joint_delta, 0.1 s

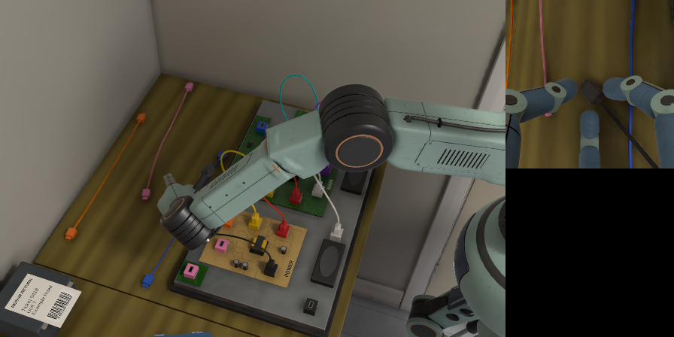R joints -20 65 66 112 -55 110, 681 58 852, 41 -63 -65, -56 39 -73, 27, tips 0 -21 147, 19 11 147, -19 11 146. Torso joints 306. Base. Camera 275 781 1907, 20 -62 -76, -95 -32 0

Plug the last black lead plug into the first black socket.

R497516482501492502493t500505500i496498500m504498500 B500500500
